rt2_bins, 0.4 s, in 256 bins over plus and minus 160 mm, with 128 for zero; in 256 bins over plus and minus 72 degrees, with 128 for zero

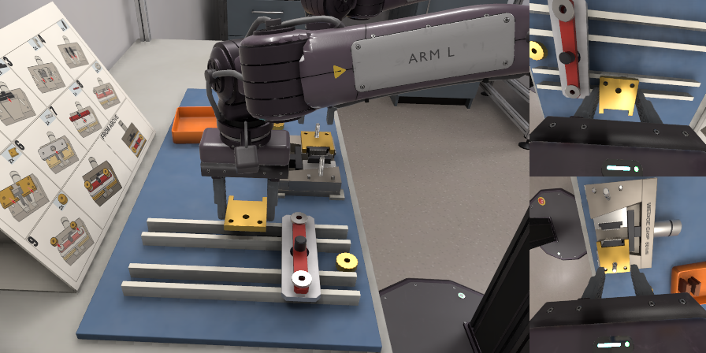R 426 -41 97, 0 0 -100, 100 2 0, 42. L 533 194 66, 0 0 -100, 100 2 0, 58. Base. Camera 490 641 450, 3 -81 -59, -100 -5 2

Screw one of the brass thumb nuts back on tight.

0 166 77 117 128 128 127 158 82 70 155 128 128 128 144 128 128 128
